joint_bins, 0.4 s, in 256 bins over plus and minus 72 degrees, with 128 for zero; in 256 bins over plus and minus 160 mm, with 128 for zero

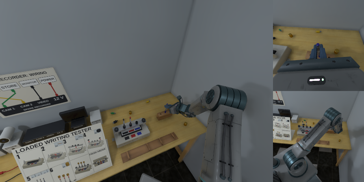R joints 1 54 6 97 102 42 33, 692 192 888, 45 72 -53, 84 -54 -1, 8. Torso joints 548. Base. Camera 3 182 1571, 72 29 -63, 38 -93 0

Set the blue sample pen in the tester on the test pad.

128 117 128 130 115 129 143 0 128 128 128 128
